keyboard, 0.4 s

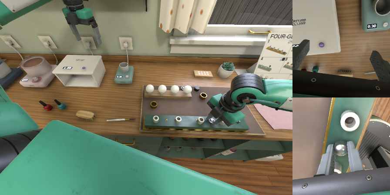R 292 446 215, 0 100 0, 38 0 -92, 22. L -281 247 550, 0 100 0, 95 0 -32, 110. Base. Camera 1366, 0 79 61, 100 0 0

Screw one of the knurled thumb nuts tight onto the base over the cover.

R> e30 x22
